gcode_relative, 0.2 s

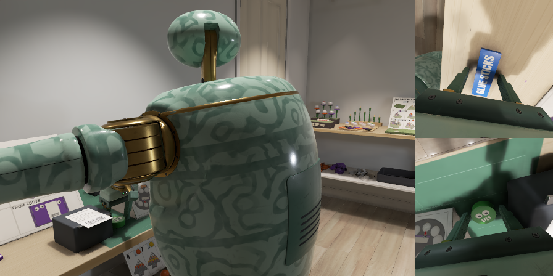R 466 3 819, 25 -1 -97, 1 100 -1, 67. L 459 412 817, 0 0 -100, 100 5 0, 64. Base. Camera -326 586 1249, 59 -79 -18, -81 -59 -1

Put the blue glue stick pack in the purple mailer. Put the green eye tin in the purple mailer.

T1 G91 G1 X0.1 Y-0.1 Z-0.5
T2 G91 G1 X-0.1 Y0.2 Z-1.0
